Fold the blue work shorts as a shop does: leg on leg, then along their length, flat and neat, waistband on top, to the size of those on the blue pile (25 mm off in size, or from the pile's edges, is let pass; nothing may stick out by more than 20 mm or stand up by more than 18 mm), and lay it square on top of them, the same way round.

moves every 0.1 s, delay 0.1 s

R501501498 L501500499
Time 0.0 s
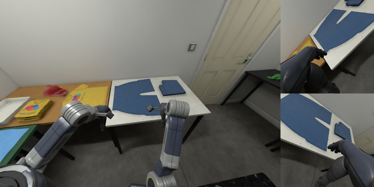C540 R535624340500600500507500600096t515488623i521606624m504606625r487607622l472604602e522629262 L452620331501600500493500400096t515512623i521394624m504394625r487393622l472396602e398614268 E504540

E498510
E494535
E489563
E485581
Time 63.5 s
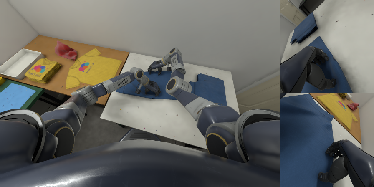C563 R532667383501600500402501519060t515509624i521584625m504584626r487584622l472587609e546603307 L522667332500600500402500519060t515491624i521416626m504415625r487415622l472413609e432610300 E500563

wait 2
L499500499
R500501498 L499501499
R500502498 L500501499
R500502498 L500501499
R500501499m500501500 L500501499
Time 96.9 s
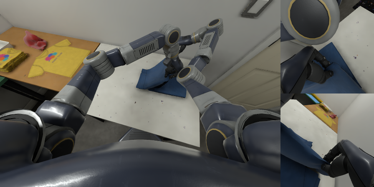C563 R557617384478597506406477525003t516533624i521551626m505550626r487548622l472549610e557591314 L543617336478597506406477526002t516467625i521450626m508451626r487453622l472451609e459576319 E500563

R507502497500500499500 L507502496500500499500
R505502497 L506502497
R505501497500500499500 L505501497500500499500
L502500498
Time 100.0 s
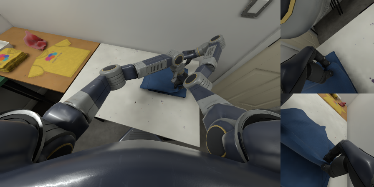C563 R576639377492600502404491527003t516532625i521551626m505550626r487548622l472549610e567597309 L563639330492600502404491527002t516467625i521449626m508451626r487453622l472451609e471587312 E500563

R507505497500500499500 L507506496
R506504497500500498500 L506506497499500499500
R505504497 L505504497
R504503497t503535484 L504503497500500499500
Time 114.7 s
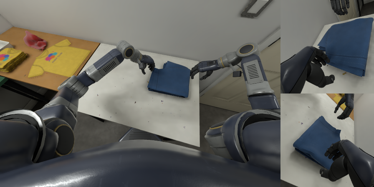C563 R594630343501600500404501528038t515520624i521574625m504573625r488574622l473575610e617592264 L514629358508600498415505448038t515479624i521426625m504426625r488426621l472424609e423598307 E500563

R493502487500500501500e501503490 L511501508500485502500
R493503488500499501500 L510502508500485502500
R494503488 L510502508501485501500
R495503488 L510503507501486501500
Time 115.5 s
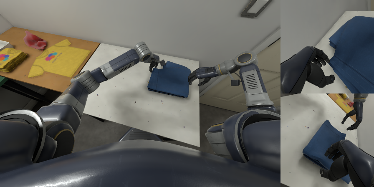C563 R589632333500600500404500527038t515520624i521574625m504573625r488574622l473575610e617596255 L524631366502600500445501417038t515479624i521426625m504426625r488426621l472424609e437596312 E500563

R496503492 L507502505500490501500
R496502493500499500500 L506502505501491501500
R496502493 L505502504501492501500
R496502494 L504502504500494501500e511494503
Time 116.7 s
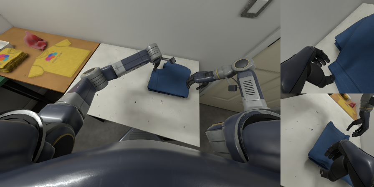C563 R587635328500600500404500526038t515520624i521574625m504573625r488574622l473575610e615600251 L529634370500600500465500406038t515479624i521426625m504426625r488426621l472424609e448593314 E500563

R499504499 L499507500
R499506499 L499508500
R499506499 L499509499
R499506499 L500509499
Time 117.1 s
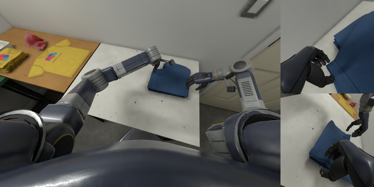C563 R587638328500600500404500526038t515520624i521574625m504573625r488574622l473575610e614600250 L529638371500600500465500406038t515479624i521426625m504426625r488426621l472424609e448594314 E500563

R499506498 L500509499
R499507499e500500499 L499509500
R499506499 L499509500
R499505499 L499509499
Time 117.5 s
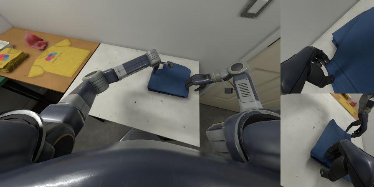C563 R587641328500600500404500526038t515520624i521574625m504573625r488574622l473575610e614601250 L529643371500600500465500406038t515479624i521426625m504426625r488426621l472424609e448596313 E500563

R499505499 L499508499
R499504499 L499506500
R499503499 L499504499
L499502499
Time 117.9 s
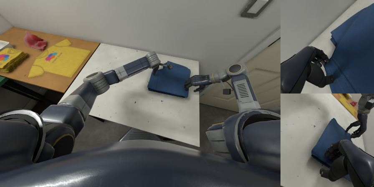C563 R587643328500600500404500526038t515520624i521574625m504573625r488574622l473575610e613602249 L530646371500600500465500406038t515479624i521426625m504426625r488426621l472424609e449597312 E500563

Lm501500501
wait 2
Li500501501m500501500
L499500499t500501500
R499500499 L499501499
R499501499 Li500501500
R499502499 L499501499
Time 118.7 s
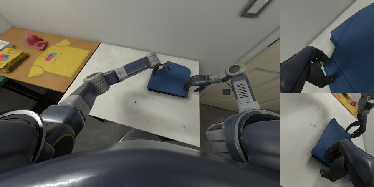C563 R587644328500600500404500526038t515520624i521574625m504573625r488574622l473575610e613602249 L530646371500600500465500406038t515480624i521427626m504427626r488426621l472424609e449598312 E500563

L499502499
R499501499 Li500500499m500501499
L499502498
R499501499
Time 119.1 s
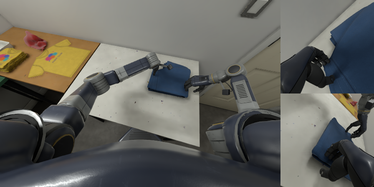C563 R587644328500600500404500526038t515520624i521573625m504573625r488574622l473575610e613603249 L530647371500600500465500406038t515480624i521427626m504427625r488426621l472424609e449598312 E500563

R499501499 L499502499t501500500m499500500
R499502500m500501501 L499503499
Ri501500501
R499501499
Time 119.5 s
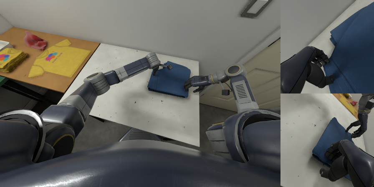C563 R587645328500600500404500527038t515520624i521573625m504573625r488574622l473575610e613603250 L530647371500600500465500406038t515480624i521427625m504427625r488426621l472424609e449598312 E500563

hold
R499501499m500502500r499500500 Lm500499500
R499502500 Lt501499500
hold
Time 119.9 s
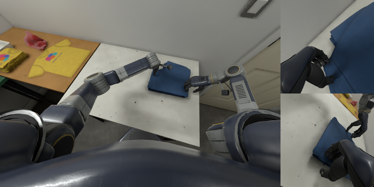C563 R587645328500600500404500527038t515520624i522573626m504573626r488573622l473575610e613603249 L530647371500600500465500406038t515480624i521427625m503427625r488426621l472424609e449598312 E500563

R499501499i499501499r500501500 Lm501500500
R499501499 Li500500501m501500501
R499502499
hold
hold
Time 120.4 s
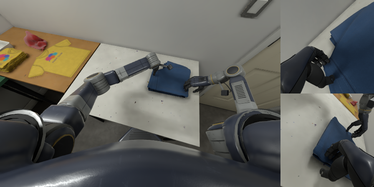C563 R587646328500600500404500526038t515520624i521573625m504574625r487573621l473575610e612604250 L530647371500600500465500406038t515480624i521427626m504426626r488426621l472424609e449598312 E500563

Li501500500
Rr500502501
Ri501501501
R499502499 L499504498t502499501m500501500
R499503499500500499500
Rm500501501 Li500500499m500501499
L499504499
R499503500i500501500
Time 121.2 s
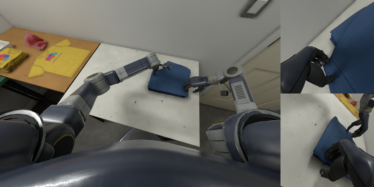C563 R587647329500600501404500527038t515520624i521573626m504574625r487574622l473575610e612604249 L530647371500600500465500406037t515479625i521427625m504427626r488426621l472424609e449598312 E500563

Lt501500500m499500500
hold
R499503499r501500500 Lt502500499
Li499500501
Ri500502500
hold
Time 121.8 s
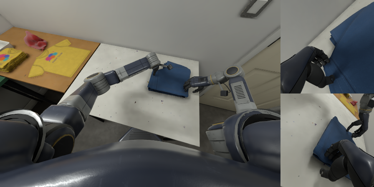C563 R587647329500600501404500527038t515520624i521573625m504573625r488574622l473575610e612604249 L530647372500600500465500406038t515480624i521427625m503427625r488426621l472424609e449598312 E500563

Rr499500500 Lm501500500
Ri500502501
R500504499r499500499 L499505499
Lt502499501
Li501499500
R499504500m501502500
hold
R499503500i500503500 L499504499t502499500
R499501499r500500501 L499502499
R499498499m500502501 L499500499
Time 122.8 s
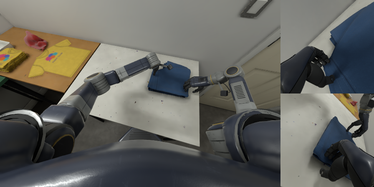C563 R587647329500600501404500527038t515520624i521573625m505573625r487574621l473575610e612604250 L530647372500600500465500406038t515480625i521427625m504427625r488426621l472424609e449598312 E500563

R499494499 L499496499m499500501
R499490499m499502501r501499500 L498493498t502499500
R499488499 L498490498
R499487499499501500500i500499500m500499500 L499488499t499500500m500500499
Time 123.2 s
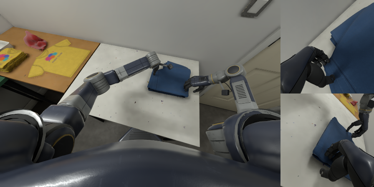C563 R587644328500600500404500526040t515520624i521575625m504575626r487574622l473575610e613603249 L529646371499600499465499406038t516479625i521426626m504426626r488426621l472424609e449598312 E500563

R499487499 L499488498
R500487499i500498500r499500500 L499488497
R502488500 L498488495
R504489501 L497489493
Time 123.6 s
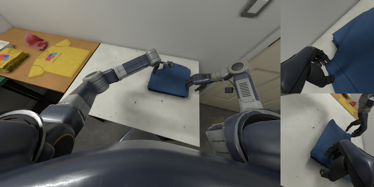C563 R587639328500600499404500527039t515520624i521574625m504574626r488573622l473575610e614601250 L529641370500600500465500406038t515479625i522426626m504426625r488426621l472424609e448596312 E500563

R505490501 L497490492
R506491500 L497492491
R505493500 L497493492
R504495500 L497495493
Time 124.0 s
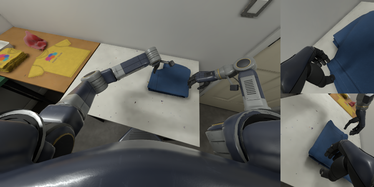C563 R590635329500600499404500527038t515520624i521573625m504574626r487573622l473575610e615599251 L529637367500600500465500406038t515479625i522426626m504426625r488426621l472424609e446596313 E500563

R502497500 L498497495
hold
hold
hold
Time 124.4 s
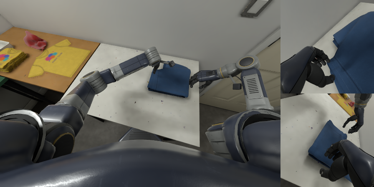C563 R591634329500600499404500527038t515520624i521573625m504574626r487573622l473575610e616598252 L528635366500600500465500406038t515479625i522426626m504426625r488426621l472424609e446596312 E500563

hold
R496500496e501498498 L500500500
R493501493 L500501500
R492502491 L500502500
R491503489 L500503500
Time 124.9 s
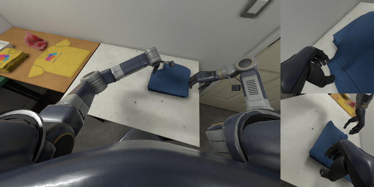C563 R589634327500600499404500527038t515520624i521573625m504574626r487573622l473575610e616598250 L528636366500600500465500406038t515479625i522426626m504426625r488426621l472424609e446596312 E500563

R491504488 L500503500
R491505488501500499500 L500504500
R491506490 L500506501
R492506491 L500507501
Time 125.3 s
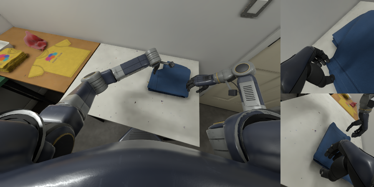C563 R586637323501600500404501527038t515520624i521573625m504574626r487573622l473575610e614602246 L529638367500600500465500406038t515479625i522426626m504426625r488426621l472424609e446597312 E500563

R494507493500499501500 L499507500e500500500
R496508496 L499507500e499500500
R497509497500500500500 L499507500e500502499
R498509498 L499508499e501503498
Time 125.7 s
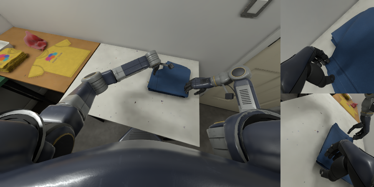C563 R584640321500600500404500527038t515520624i521573625m504574626r487573622l473575610e612604243 L529641367500600500465500406038t515479625i522426626m504426625r488426621l472424609e447597312 E500563

R499509498 L499508499e501503498
R499509499 L499508500e501503498
R499507499 L499507499e501502499
R499505499 L499505499
